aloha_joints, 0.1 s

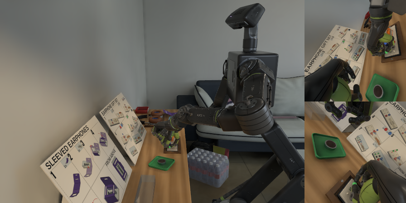R joints 17 2 -53 101 -9 -75 35, 412 75 15, 8 2 -100, 93 35 8, 0, tips 17 36 107, 18 56 108, 6 43 69, -10 41 61, -21 40 55. L joints 40 72 -65 123 41 -30 12, 436 221 109, 34 0 -94, -62 75 -22, 7, tips 18 -31 107, 18 -63 108, 6 -43 74, -10 -40 66, -21 -40 59. Torso joints 424. Base. Camera 310 1217 567, 15 -96 -25, -99 -15 -3
[0.699, 1.265, -1.137, 2.154, 0.717, -0.521, 0.204, 0.07, 0.018, -0.031, 0.107, 0.018, -0.063, 0.108, 0.006, -0.043, 0.074, -0.010, -0.040, 0.066, -0.021, -0.040, 0.059, 0.293, 0.039, -0.922, 1.771, -0.150, -1.306, 0.609, 0.00, 0.017, 0.036, 0.107, 0.018, 0.056, 0.108, 0.006, 0.043, 0.069, -0.010, 0.041, 0.061, -0.021, 0.040, 0.055, 0.424, 0.000, 0.000, 0.000]

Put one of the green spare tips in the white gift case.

[0.699, 1.264, -1.137, 2.154, 0.717, -0.520, 0.204, 0.07, 0.018, -0.031, 0.107, 0.018, -0.063, 0.108, 0.006, -0.043, 0.074, -0.010, -0.040, 0.065, -0.021, -0.040, 0.059, 0.292, 0.039, -0.922, 1.768, -0.150, -1.305, 0.610, 0.00, 0.017, 0.038, 0.106, 0.019, 0.054, 0.107, 0.006, 0.043, 0.069, -0.010, 0.041, 0.061, -0.021, 0.040, 0.055, 0.424, 0.000, 0.000, 0.000]
